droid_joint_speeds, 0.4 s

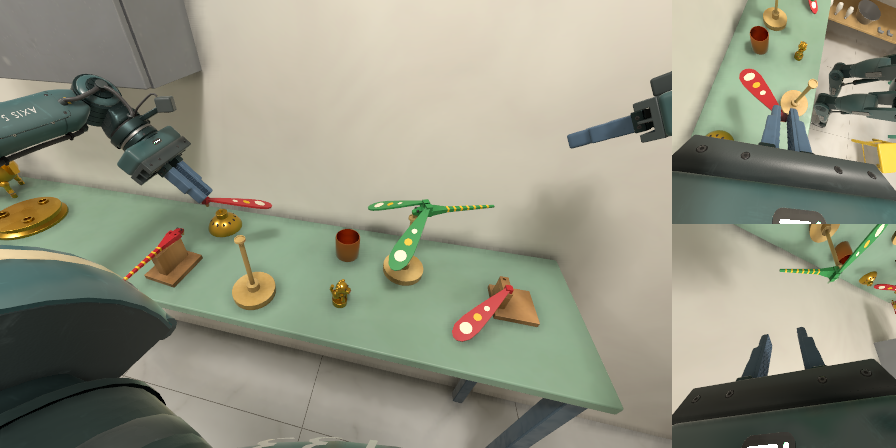R joints 71 8 -17 70 -122 93 153, 640 -67 1123, 39 67 -63, -86 51 1, 36. L joints 56 97 -58 84 -45 85 -85, 372 492 991, 21 -62 -75, -94 -33 1, 11. Torso joints 358. Base. Head 30 40. Camera 103 43 1296, 66 39 -64, 50 -86 0

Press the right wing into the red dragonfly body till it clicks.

[0.00, 0.00, 0.00, 0.00, 0.00, 0.00, 0.00, 0.67, -0.13, -0.21, -0.07, -0.84, -0.16, 0.47, -0.84, 1.00, 0.000, 0.000, 0.000, 0.000, 0.00, 0.00]
